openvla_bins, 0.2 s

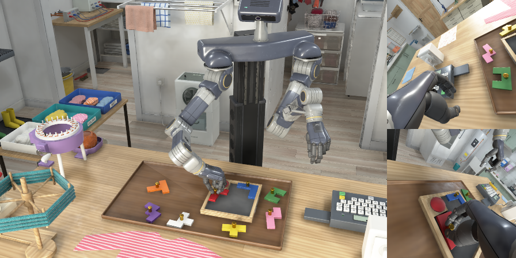R 82 236 1618, 11 87 48, 96 -22 19, 4, tips 15 38 124, 24 56 125, 5 58 125, -10 43 55, -22 42 51. L 456 110 1609, 3 89 46, -10 -45 89, 28, tips 15 -25 125, 23 -68 125, 6 -68 125, -10 -40 66, -21 -39 59. Base. Camera 999, -3 -89 -46

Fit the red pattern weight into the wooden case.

127 128 130 128 128 128 0 128 128 128 128 128 128 128 128 128 128 128 128 128 128 128 128 128 128 128 128 128 76 128 128 128 128 128 128 128 128 128 128 128 128 128 128 128 128 128 128
